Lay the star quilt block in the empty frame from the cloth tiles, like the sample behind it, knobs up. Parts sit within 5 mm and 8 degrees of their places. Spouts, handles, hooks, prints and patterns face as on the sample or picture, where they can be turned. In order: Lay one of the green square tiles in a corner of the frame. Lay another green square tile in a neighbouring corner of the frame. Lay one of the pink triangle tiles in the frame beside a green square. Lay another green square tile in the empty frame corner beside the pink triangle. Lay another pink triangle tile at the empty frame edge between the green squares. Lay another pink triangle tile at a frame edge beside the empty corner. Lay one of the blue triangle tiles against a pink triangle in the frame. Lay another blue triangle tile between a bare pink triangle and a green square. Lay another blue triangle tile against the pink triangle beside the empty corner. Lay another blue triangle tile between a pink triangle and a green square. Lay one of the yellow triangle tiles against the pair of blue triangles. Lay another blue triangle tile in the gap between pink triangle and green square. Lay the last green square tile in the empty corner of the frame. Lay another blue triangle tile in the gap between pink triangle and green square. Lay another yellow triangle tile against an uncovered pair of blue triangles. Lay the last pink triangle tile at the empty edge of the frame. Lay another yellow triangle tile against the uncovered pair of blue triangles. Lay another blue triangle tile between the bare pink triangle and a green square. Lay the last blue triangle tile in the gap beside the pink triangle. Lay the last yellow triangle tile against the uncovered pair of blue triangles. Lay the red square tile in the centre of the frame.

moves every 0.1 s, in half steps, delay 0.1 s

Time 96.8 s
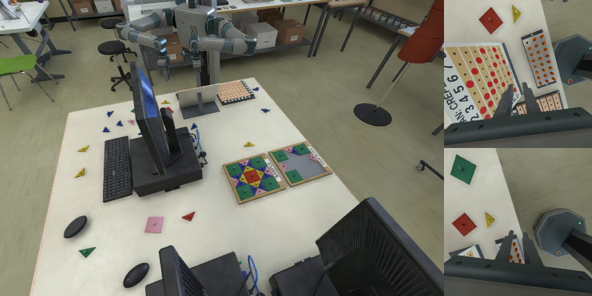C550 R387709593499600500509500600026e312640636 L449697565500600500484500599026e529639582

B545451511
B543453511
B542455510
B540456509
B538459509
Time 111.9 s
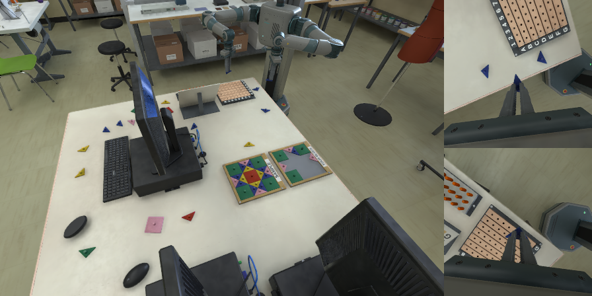C550 R509709627500600500565500576011e471640703 L586697578500600499494501600010e670639570

B516551490
B516554490
B517558489
B518561488
B519563488
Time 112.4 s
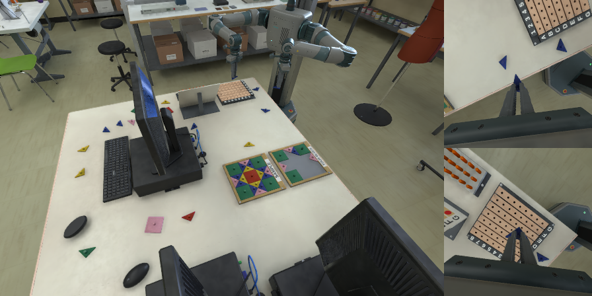C550 R521709605500600500568500574011e486640682 L596697553500600499498501600010e680639541

B519564488
B520566487
B520569487
B521570487
B521571486
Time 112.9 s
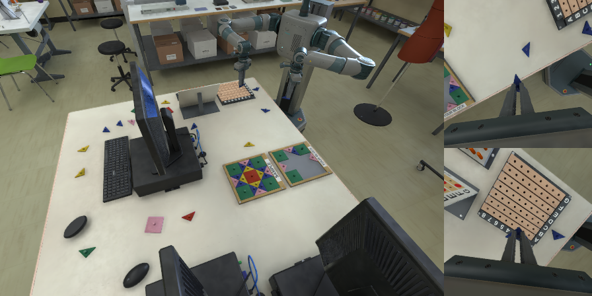C550 R535709578500600500571500570011e503640657 L607697522500600499503501600010e690639506

B522572486
B522573486
B522573486
B522573486
B522573486
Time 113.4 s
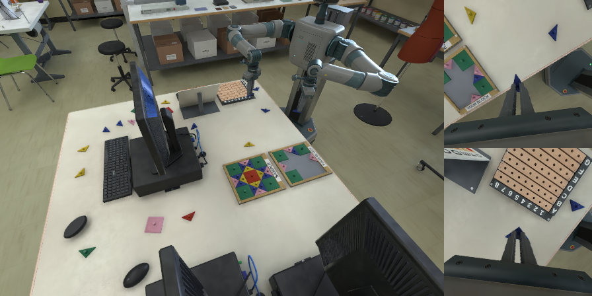C550 R548709547500600500575500566011e520640628 L616697488500600500508500600010e699639468

B522573486
B521572486
B521571486
B521570487
B521568487
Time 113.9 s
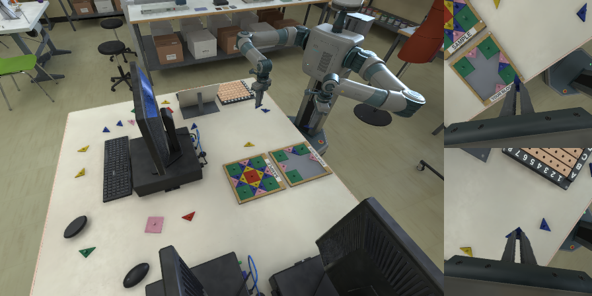C550 R559709516500600500578500563011e536640599 L624697454499600500513500599010e706639429

B520566487
B519564488
B518562488
B518559489
B517557489
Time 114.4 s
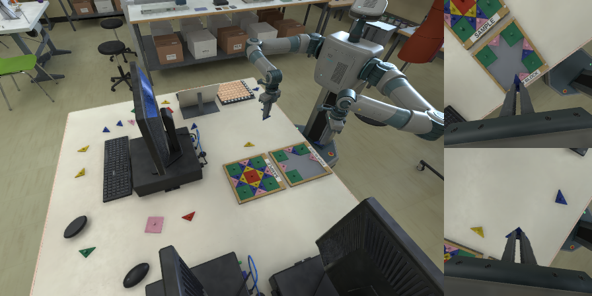C550 R567709489500600500581500559011e548640572 L630697423499600500518500598010e710639395

B516554490
B515551490
B514547491
B513543492
B511540492
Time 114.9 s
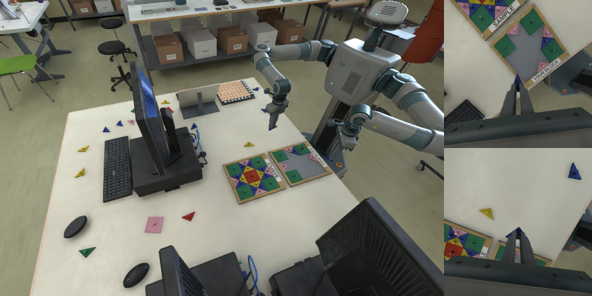C550 R573709467500600500583500556011e556640551 L633697399499600500521500598010e712639368

B510536493
B509532494
B509528495
B507524495
B506519496
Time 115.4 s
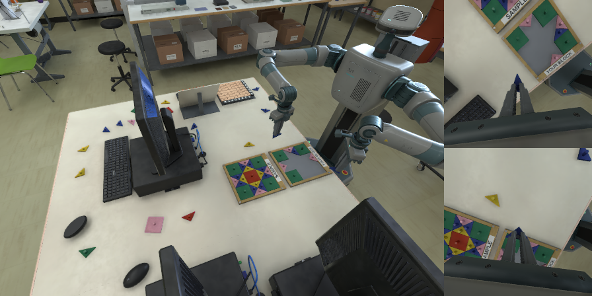C550 R576709453500600500584500554011e561640538 L635697384499600500523500597010e713639352

B504515497
B503510498
B501506499
hold
hold
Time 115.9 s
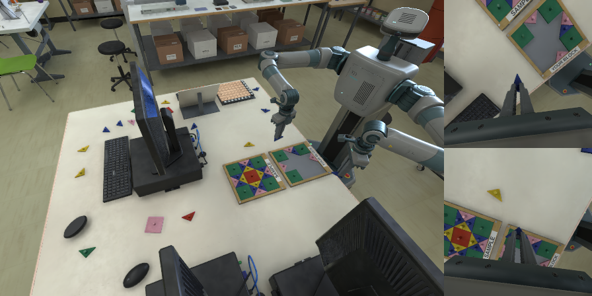C550 R577709449500600500584500554011e563640534 L636697380499600500524500597010e713639347

hold
hold
hold
R516498470500504500500
R530500438500510500500
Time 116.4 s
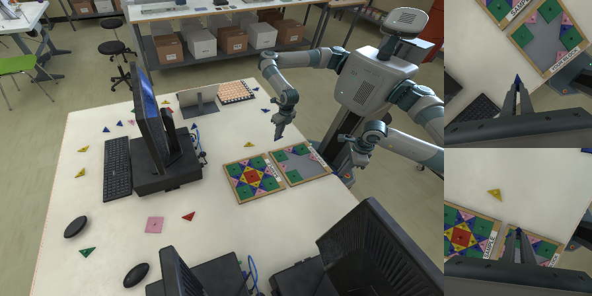C550 R577709449500600500585500553011e563640533 L636697380500600500524500597010e714639347

R546506402500512500500
R553512383499514502500
R557526376499514502500
R556538380497514501500
R550560397497514501500
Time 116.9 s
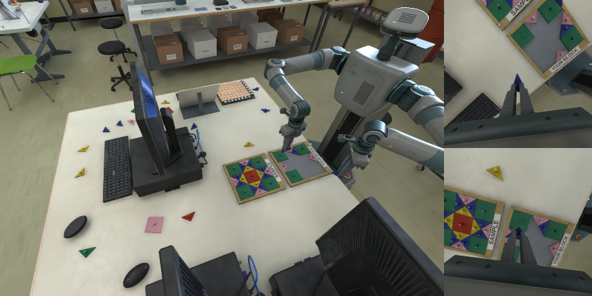C550 R588713425500600501589499545011e572642508 L636697380500600500524500597010e714639347

R537574418497514501500
R524580447497514501500
R513574471497514501500
R506560489
R503544499
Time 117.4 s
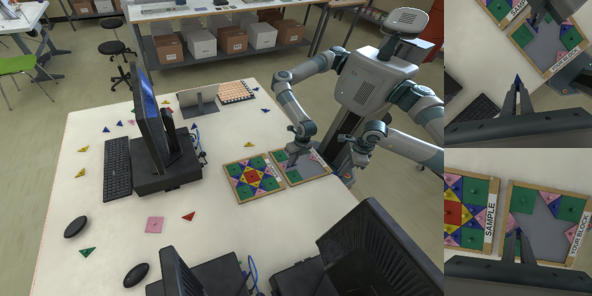C550 R593728413500600500593500536011e579652497 L635697380499600500524500597010e713639347

R501524503500502500500
R501510503
hold
hold
hold
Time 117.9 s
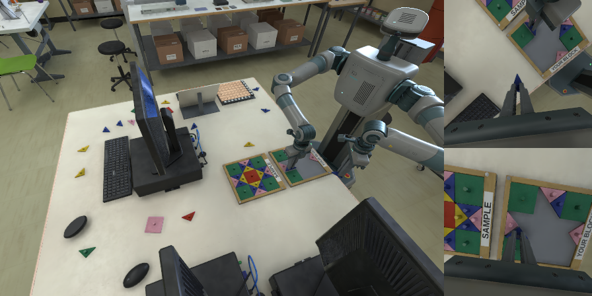C550 R593732413500600500594500535011e579654496 L636697380499600500524500597010e713639347

R500502504
R502506505
R502510505
R501512503
R498512499
R495510496
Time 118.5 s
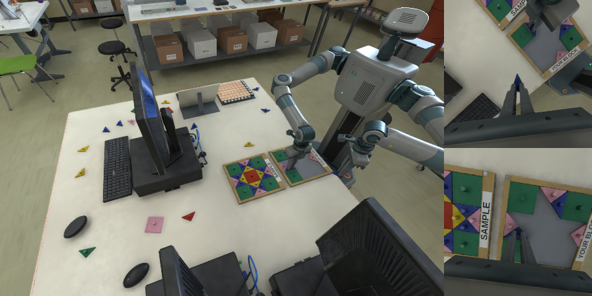C550 R593734413500600500594500535011e579655496 L636697380499600500524500597010e713639347

hold
hold
hold
hold
R499498502500500500510
R499498502500500500506
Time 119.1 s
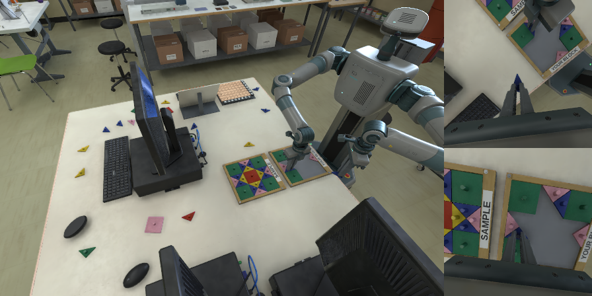C550 R593735413500600500594500535011e580656496 L636697380499600500524500597010e713639347

hold
hold
hold
hold
R501484503 L497498520500498500500
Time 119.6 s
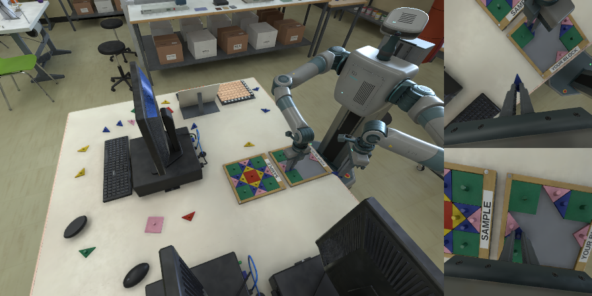C550 R593735413500600501594500535017e580656496 L636697380499600500524500597010e713639347

R500462504498502499500 L490498554500494500500
R498438523498506499500 L483500592500490500500
R494424555500510500500 L476504621500488500500
R490428590500512500509 L473510635500488500500
R487446615500514500500 L470518641500488500500e394500531
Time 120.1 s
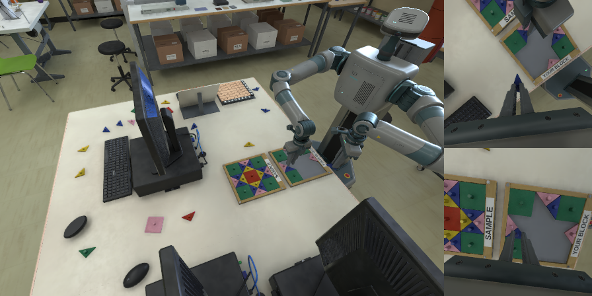C550 R592724419500600500595500531022e575649503 L632698397499600499517501598010e701638350

R485468629501516498500 L471528639500488500500
R486484638501516498500 L472540637502488501500
R486492640501516498500e455488624 L475556629502488501500
R486498640503516499500 L476574619502486501500
R486500640503516499500 L482588600500486500500
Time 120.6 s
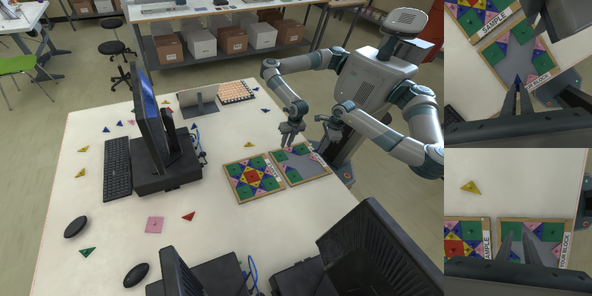C550 R588720447500600499598500520026e564645529 L626708425500600499508501600010e678642359

R486500640503516499500 L486600576502488501500
R486500640501516498500 L492600550502488501500
R486500640500516500500 L498590529502488501500e480558518
R486500638500516500500 L499572515500490500500
R486500638503514499500 L500554504499492502500
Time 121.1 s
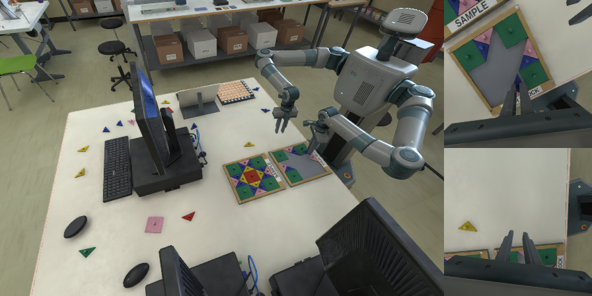C550 R585720476500600499600500508026e561645558 L623727436500600500499500600010e669654365

R486500638503514499500 L501536503
R485500637503516499500
R485498637502516501500
R486498638502516501500e538494643 L502498501500500500500
R486500638502516501500
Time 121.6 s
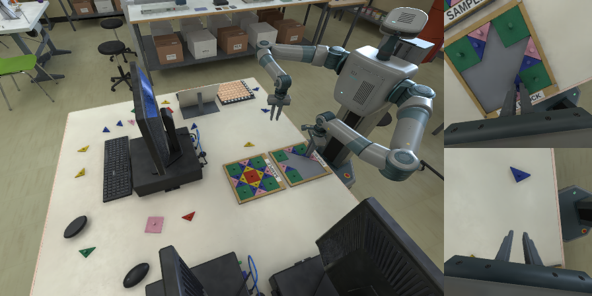C550 R581720505500600499600500497026e566646589 L623732436499600499497501600010e669658365

R487504636501516498500
R486514634501516498500
R487530630500516500500
R487542619502514501500
R489548603502514501500
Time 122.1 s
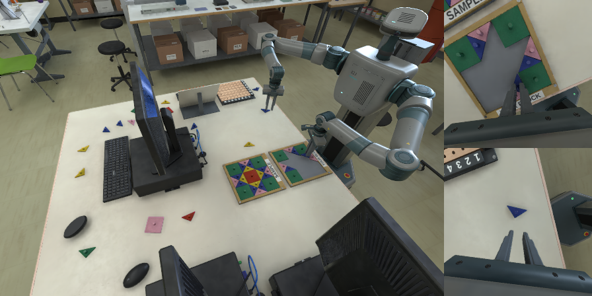C550 R578725533500600499599500485026e580647618 L623732436500600499497501600010e669658365

R493540574502512501500
R497524542
L503500499
hold
hold
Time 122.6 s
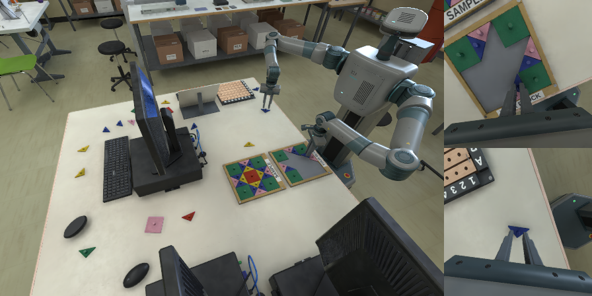C550 R576730543500600500598500480026e587649626 L623732436500600499497501600010e669658365

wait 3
R503498497 L503498497
hold
R503496497 L503500497
hold
hold
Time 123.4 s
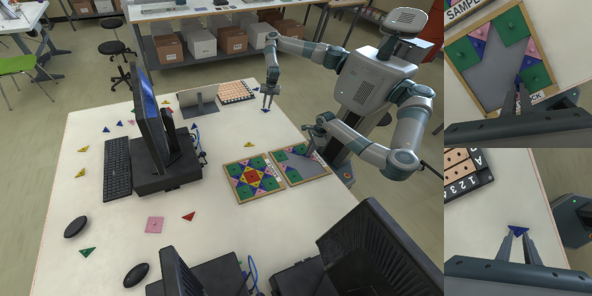C550 R577730542500600500598500480026e586649626 L623732436500600499497501600010e669658365

L503498499
hold
R503502499 L503500499
R502514501 L502506501
R503528503 L503514503
R503534503 L504516506
R504530501 L508512507
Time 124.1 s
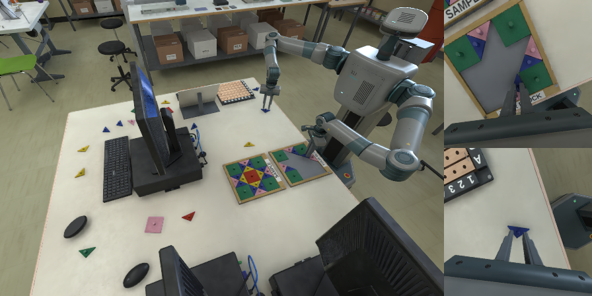C550 R577733542500600500598500480026e586650626 L624734436500600499497501600010e669659365

hold
R503508499
hold
hold
hold
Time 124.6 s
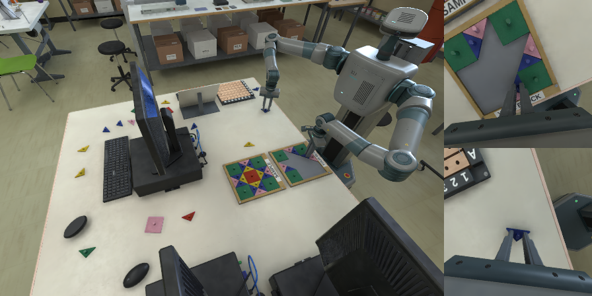C550 R577736543500600500598500480026e586651625 L624735437500600499497501600010e669660365

R502496501500502500481
hold
hold
hold
R501498498
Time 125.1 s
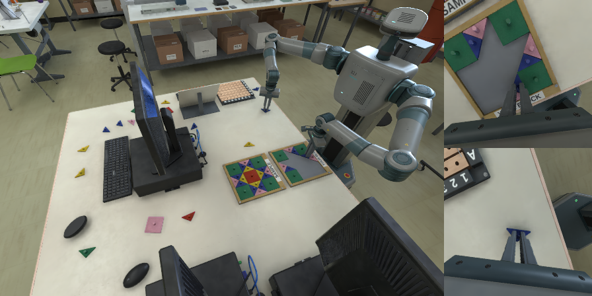C550 R577736543500600500598500479011e586651625 L624735437500600499497501600010e669660365

R501498498500500500496
hold
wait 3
L503500499500500500510
L503500499500500500507
hold
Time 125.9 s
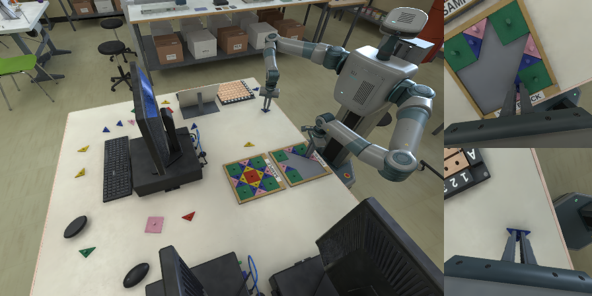C550 R577736543500600500598500479011e586651625 L624735437500600499497501600017e669660365

hold
R503484499e496490494 L503486499
R503460497502498501500 L503462499
R505436476502494501500 L506436483
R509422441500490500500 L511422453
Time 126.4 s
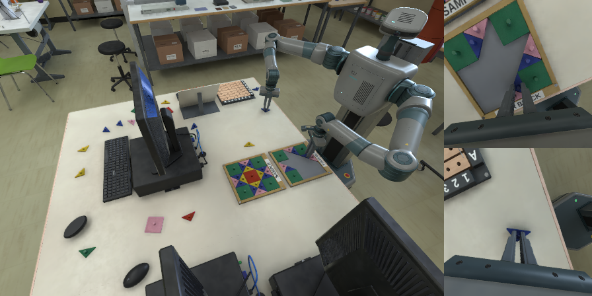C550 R577733542500600500598500480011e586649625 L624732437500600499497501600017e669657365

R512426406500486500500 L518426419500500500509
R516442378500484500500 L523446393
R517462363500484500500e417484362 L526466379
R519480358500484500500e423488351 L529482372
R518490357500484500500e433492349 L530490370
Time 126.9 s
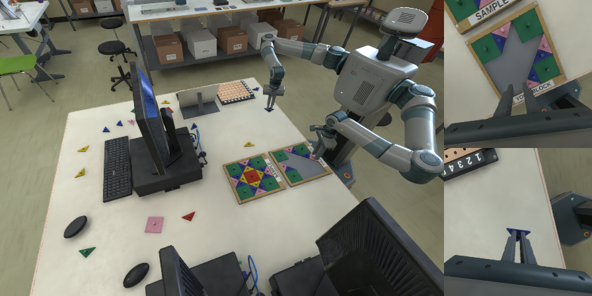C550 R579721521500600500599500490011e571645602 L628720418500600500497500600026e687649354

R519496358500484500500e444500342 L530494370
R518496355498484499500e455500346 L530498370
R518498355497482501500 L529498372
R518498357497482501500 L529498372
R518498357497484501500 L529498372e580490485
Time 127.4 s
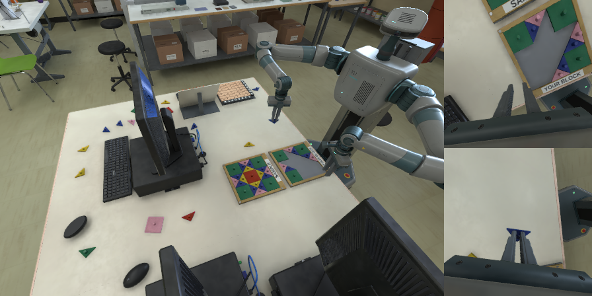C550 R582720490501600501600499502011e561645569 L634719391500600500497500600026e709648347

R518498357498484499500 L527498371
R518498357498484499500 L527498371
R518498357497484501500 L527498371
R515498358497484501500e520498356 L529498372
R515500358497484501500 L529498372
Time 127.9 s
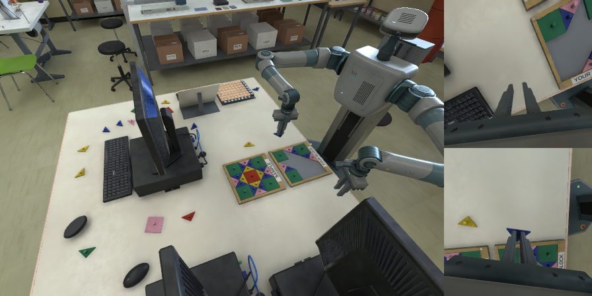C550 R586720460501600501599499514011e562646538 L639719363500600500497500600026e724647346

R515502358497484501500 L529498372
R515510364497482501500 L526498379
R513520375497482501500 L524496391
R511534397497484501500 L518496419e504494500
R507546430497484501500 L511496453
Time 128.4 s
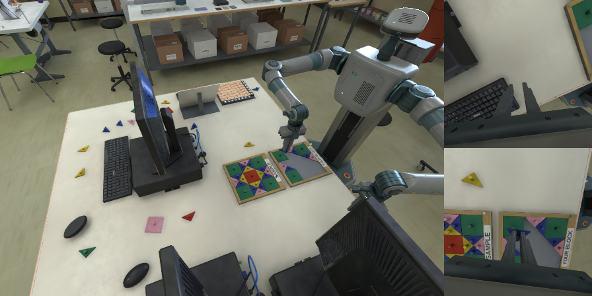C550 R589722431501600501597499526011e570648511 L645719337500600500497500600026e730647346

R504550461497486501500
R501546485497490501500
R499532497
hold
hold
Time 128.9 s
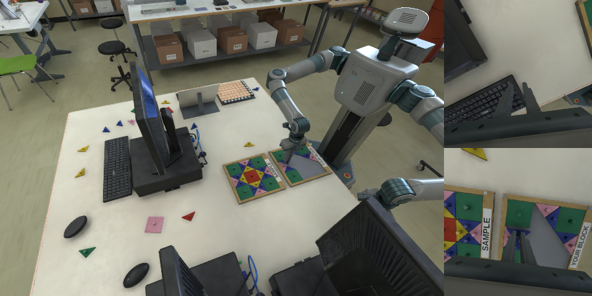C550 R590731423501600500594499533011e573653506 L646719333500600500497500600026e730646346

hold
R501498503
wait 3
R500498504 L499498504
L498496506
R500498506
hold
